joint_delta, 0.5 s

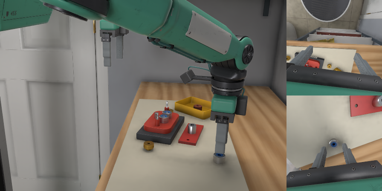R joints 78 22 -105 76 -97 69 -117, 649 -103 57, 0 0 -100, 11 99 0, 42. L joints 113 29 -135 144 73 -55 112, 313 150 181, 0 0 -100, 0 100 0, 110. Torso joints 727. Camera 620 -777 382, -21 93 -31, 97 23 1

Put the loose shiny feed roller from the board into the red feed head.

R485496495487492487497500
